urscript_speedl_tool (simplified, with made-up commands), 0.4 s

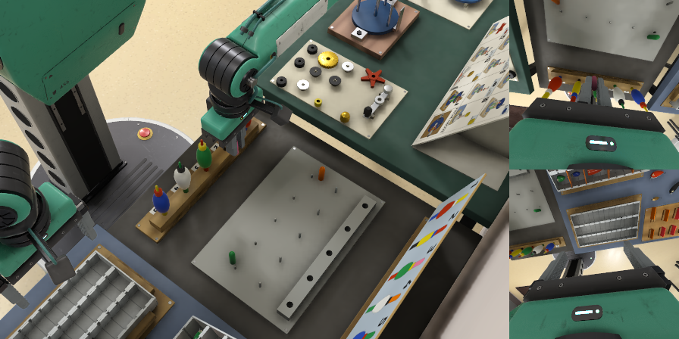R -274 734 311, 0 100 0, -61 0 -79, 110. L -49 901 610, 0 100 0, -61 0 -79, 11. Base. Camera 1797, -1 85 53, 100 2 0

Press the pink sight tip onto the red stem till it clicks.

right: speedl(in_tool([0.000, 0.000, 0.000, 0.00, 0.00, 0.00]), a=5)
right: rq_move(0)
left: speedl(in_tool([-0.125, 0.047, -0.083, 0.00, 0.00, 0.00]), a=5)
left: rq_move(254)
set_base([0.000, 0.000, 0.000])
